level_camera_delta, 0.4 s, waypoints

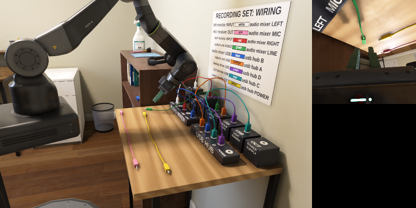R 6 327 989, -57 79 24, -39 0 -92, 20. Base. Camera 1153, 0 34 94, 100 0 0

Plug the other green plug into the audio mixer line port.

R467547514 B500500500
